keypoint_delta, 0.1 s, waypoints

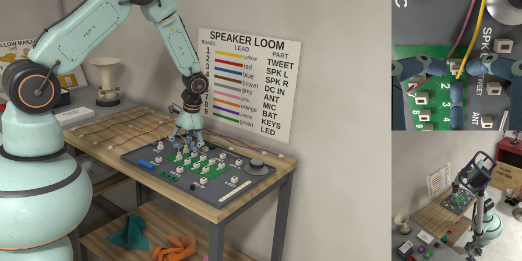R -22 574 1197, -10 99 10, 94 6 33, 27, tips 0 -21 133, 19 11 133, -19 11 133. Base. Camera 603, 1 39 92, 100 -2 0

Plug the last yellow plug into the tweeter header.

R500482500504500501496500498t500500500i500501501m500500501 B500501500
